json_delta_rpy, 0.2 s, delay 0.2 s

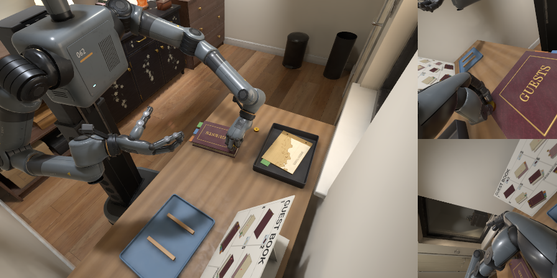R 429 -172 364, 41 89 21, 87 -31 -38, 96, tips 17 -13 122, 29 106 123, 6 107 125, -18 107 121. L 585 69 53, 1 0 -100, 39 92 0, 6, tips 16 -39 121, 25 -60 123, 6 -62 123, -13 -42 60. Camera 716 -585 812, -24 64 -73, 95 30 -5

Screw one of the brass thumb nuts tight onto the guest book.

{"right": {"position": {"x": 0.1, "y": 0.1, "z": 0.0}}, "left": {"position": {"x": 0.5, "y": 0.5, "z": 0.1}, "rotation": {"roll": 0.5, "pitch": 0.3, "yaw": 20.3}, "grip": 0.39, "thumb": {"thumb_x": -0.1, "thumb_y": -1.8, "thumb_z": -0.5}, "index": {"index_x": -0.2, "index_y": 0.1, "index_z": -0.3}}}
